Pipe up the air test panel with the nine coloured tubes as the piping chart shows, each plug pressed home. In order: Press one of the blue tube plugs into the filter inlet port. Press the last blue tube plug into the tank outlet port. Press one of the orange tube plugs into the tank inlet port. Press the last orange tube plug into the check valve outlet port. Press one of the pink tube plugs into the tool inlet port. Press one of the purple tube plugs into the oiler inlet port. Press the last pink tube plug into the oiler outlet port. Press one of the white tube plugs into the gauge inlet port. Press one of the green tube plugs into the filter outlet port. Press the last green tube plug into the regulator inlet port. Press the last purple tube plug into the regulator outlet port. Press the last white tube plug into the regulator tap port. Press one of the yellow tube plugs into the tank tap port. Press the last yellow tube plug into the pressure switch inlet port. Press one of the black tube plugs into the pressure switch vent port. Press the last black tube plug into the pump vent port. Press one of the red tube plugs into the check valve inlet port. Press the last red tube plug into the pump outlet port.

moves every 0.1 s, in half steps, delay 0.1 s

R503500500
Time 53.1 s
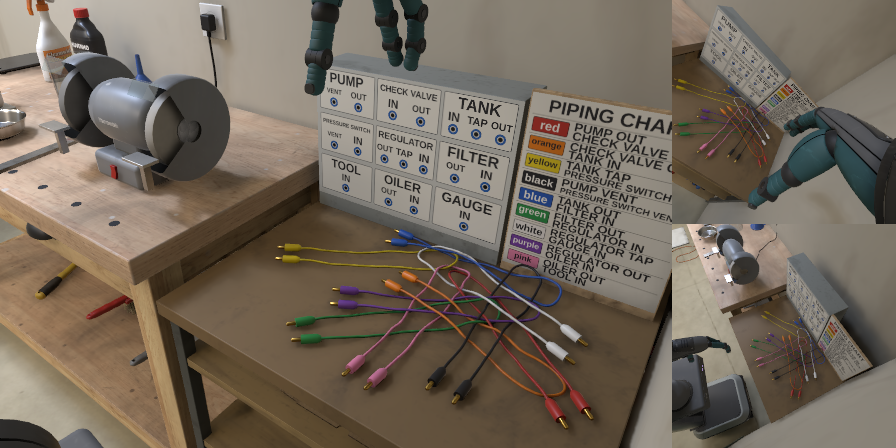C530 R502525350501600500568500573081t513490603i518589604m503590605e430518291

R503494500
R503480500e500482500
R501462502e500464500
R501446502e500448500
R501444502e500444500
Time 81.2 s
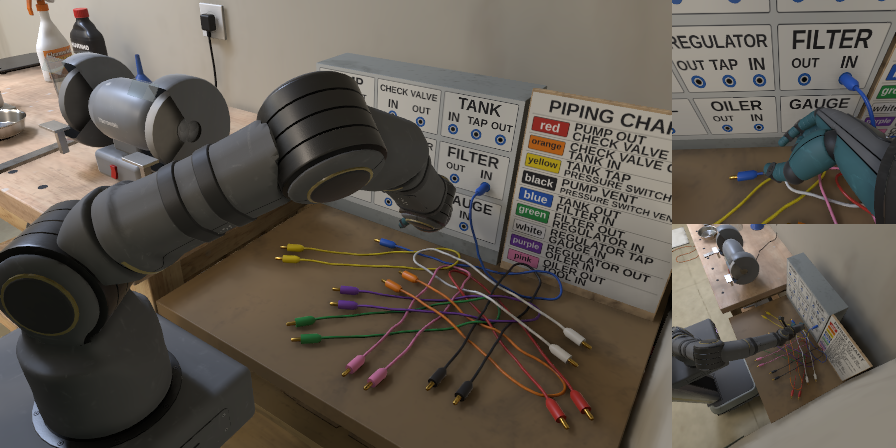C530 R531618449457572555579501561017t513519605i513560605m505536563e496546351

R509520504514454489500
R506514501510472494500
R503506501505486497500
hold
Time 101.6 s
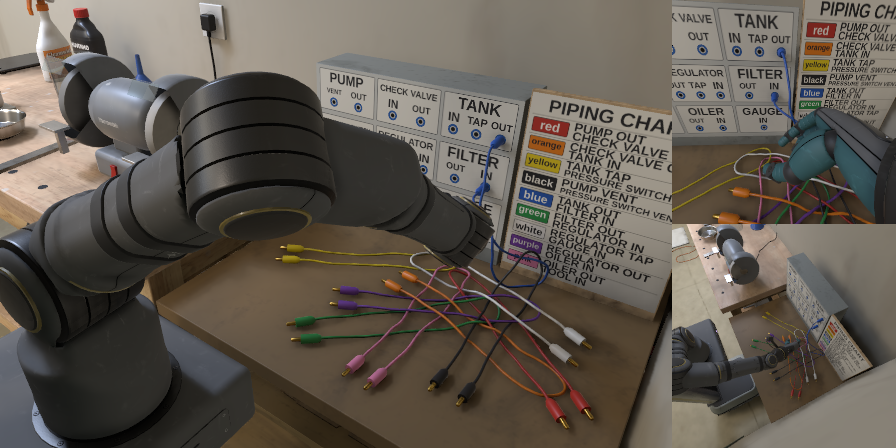C530 R538610419467571562583490555018t513519605i513560605m506537562e489539327

R498568511500476500500
R499538506500488500500
hold
hold
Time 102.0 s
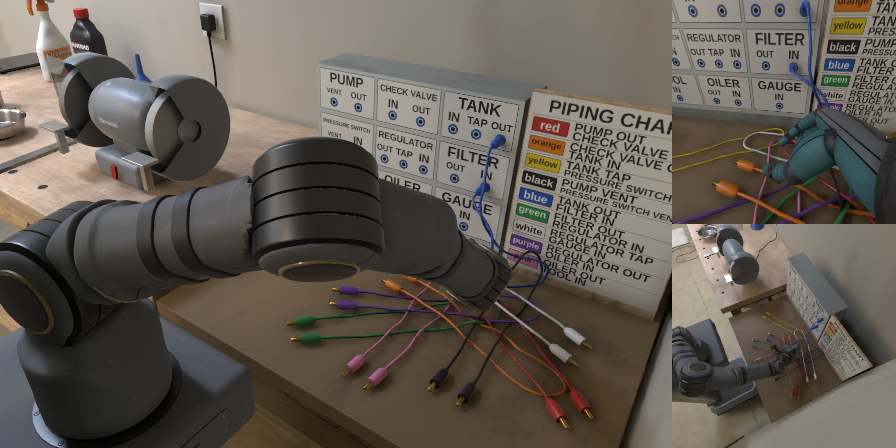C530 R537621420459571558575491566018t513519605i513560605m506537562e494546331

hold
R495506508
R489514516
R479528530
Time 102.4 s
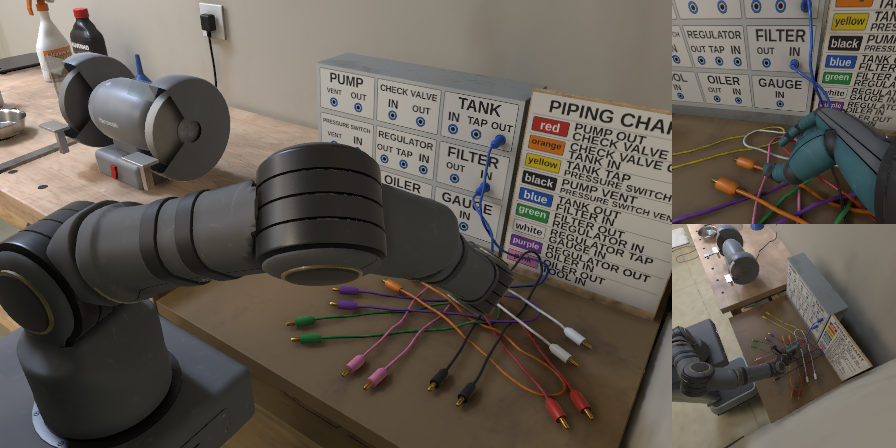C530 R536622421459571557575491566018t513519605i513560605m506537562e494547331

R472538539
R467544542
R469544541
R475540532
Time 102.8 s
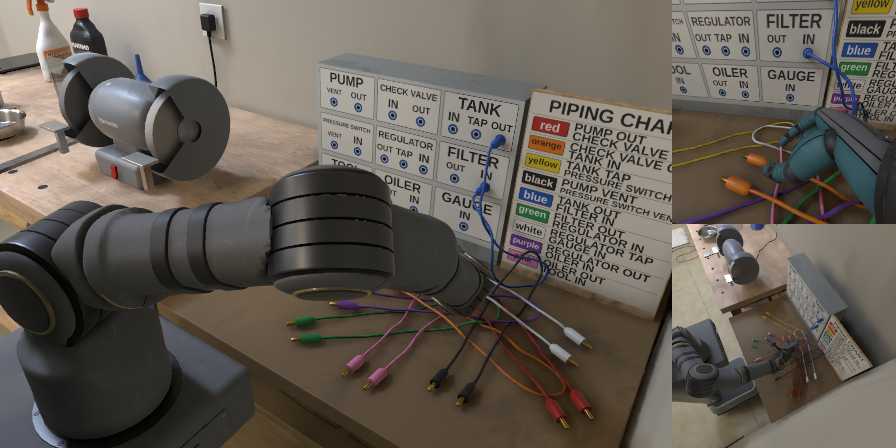C530 R532628427458570557575491566018t513519605i513560605m506537562e496553331

R483532522
R490524514
R494516509
hold
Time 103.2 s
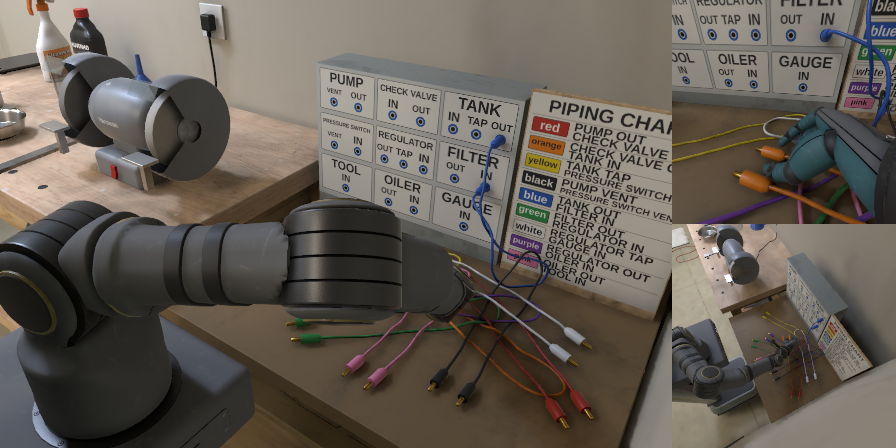C530 R529634430459570558575491566017t515519605i513560605m506537562e498558332

Rt497500500
Rt496499500
Rt495499500
Rt494499500
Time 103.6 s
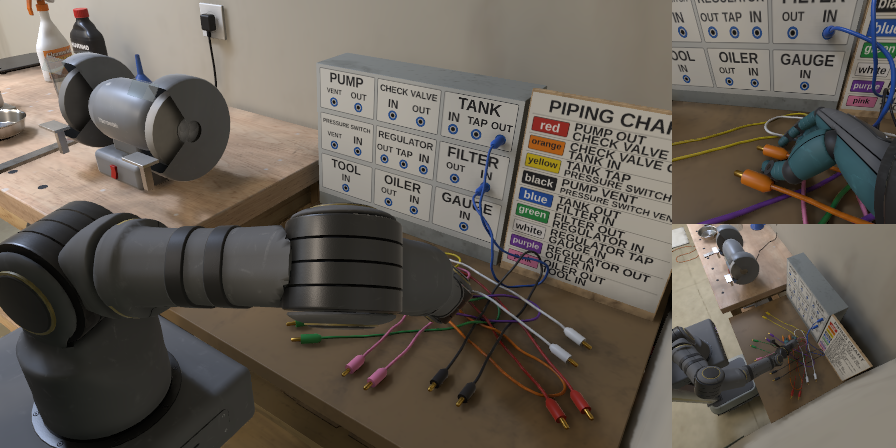C530 R529634431458570557575491566016t516520604i513560605m506537562e498558332

Rt495502500i500498500
Rt496504500i500496500
Rt497504500
Rt497504500i500496500
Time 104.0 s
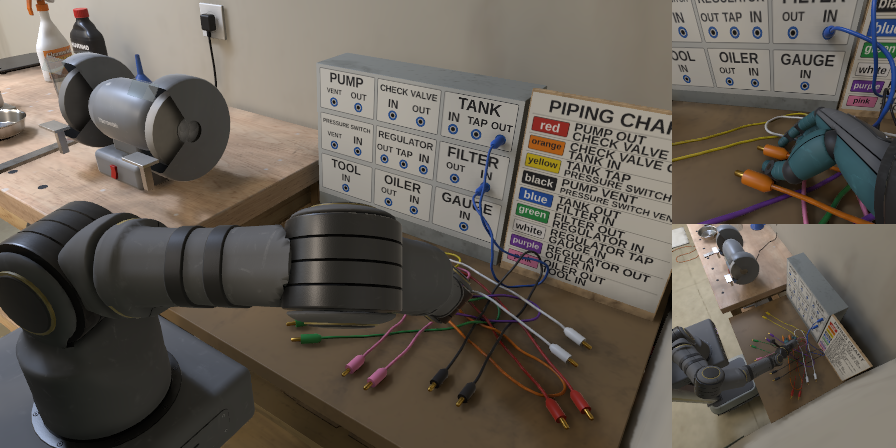C530 R528634431458570557575491566014t516521605i513558605m506537562e498558332

Rt497504500i500496500
Rt496504500i500496500
Rt496504500i500496500
Rt496505500i500496500
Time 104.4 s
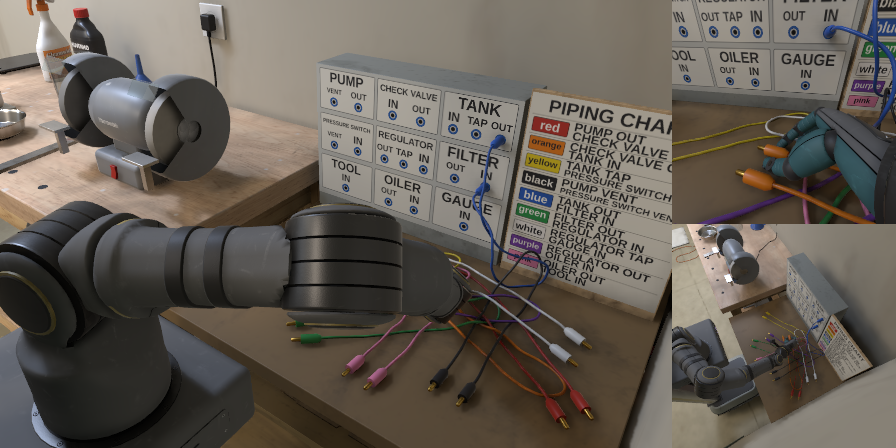C530 R528634431458570557575491566008t517524605i513554605m506537562e498558332

Rt496505499i500496500
Rt496506499i501496500
Rt496502499i500499500
Rt497509497i501492497m500500499
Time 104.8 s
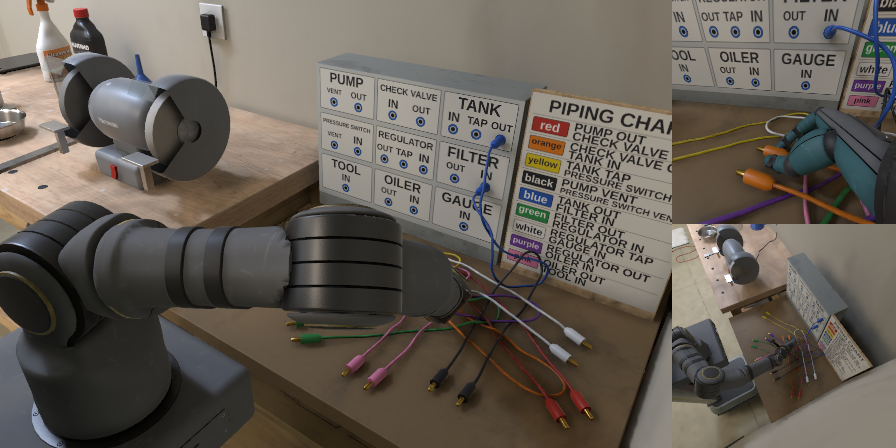C530 R528634431458570557575491566004t517527605i513551606m506537562e498558332

Rt498516494i503485494m500500497
Rt499520492i504481491
Rt498520492i503481492m500500497
Rm500500497
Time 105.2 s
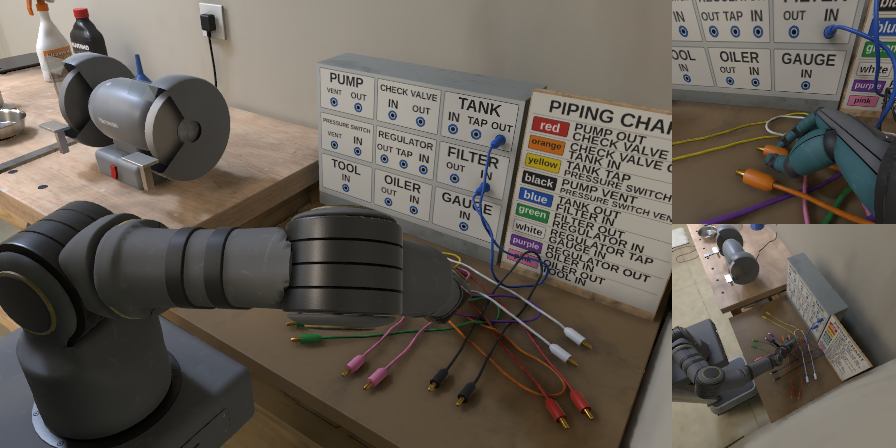C530 R528634431458570558575491566002t517529604i513549605m506537559e498558332

hold
Rm500500497
hold
hold
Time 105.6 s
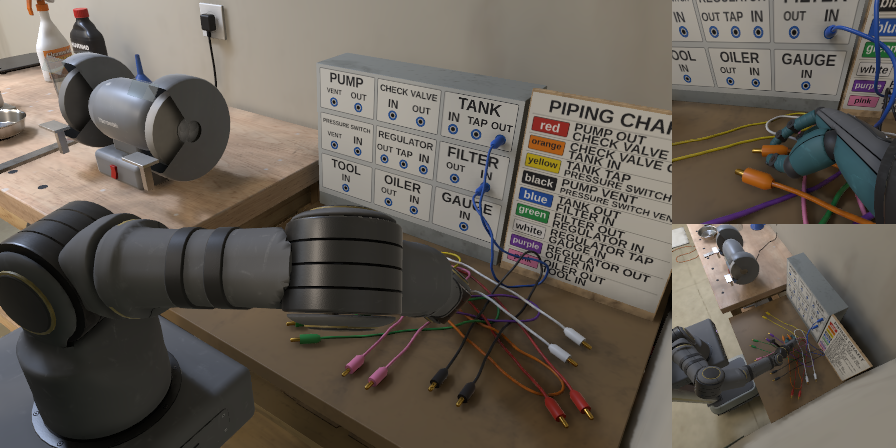C530 R528634431458570558575491566001t516529604i522549605m506537556e498558332

Ri494483492m500500498
R503498498
R503490498
R506474494i501481492m500501498
